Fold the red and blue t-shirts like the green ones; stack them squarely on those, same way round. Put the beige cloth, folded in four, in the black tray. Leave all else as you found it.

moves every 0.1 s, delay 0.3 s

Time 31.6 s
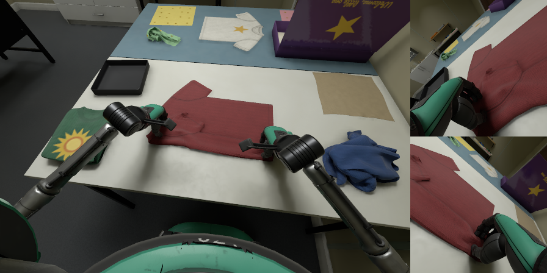C558 R544624313500600503515497599020t516531624i521565625m504566625r488560622l472562609e589594218 L459625334500600504485504401029t515475624i521431625m504431625r488431622l473429609e400587245 E506551

R501492497 L500488495e495496501
R501485499i500499500m500499500 L500481499t500503501
R500480501r500499500 L500478500t500498500i500501500m500501500r500504500l500504500
R500481501t500497500i500502500m500503500r500508500l500508500 L501482501t501492498i500504499m500502499r500506500l500506500
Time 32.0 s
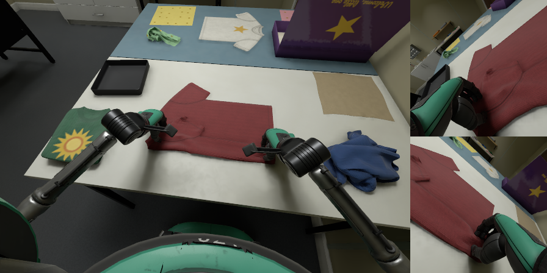C558 R545623311500600503512497599021t515529624i521565625m504566625r488560622l472562609e591592216 L459624329500600504488504401031t515477624i521431625m504431625r488431622l473429609e399587241 E506551

R500485502t500496500i500504500m500504500r500509500 L502487504t500497500i501500500m500499500r500499500l500499500
R501490505r500508500l500508500 L505491509i500499500m500499500
R503493510 L507493516
R504494516 L510494524
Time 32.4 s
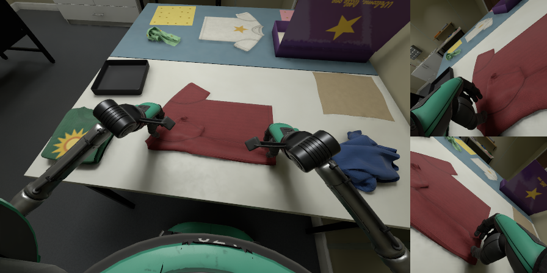C558 R545616311499600503512497599024t515527624i521566625m504566625r488564622l472566609e591592218 L459616329500600504488504401026t516474624i521434625m504432625r488435622l473433609e397586243 E506551

R505495522 L513494531
R506495528 L516494537
R507496533 L518495542
R508496537 L519495546
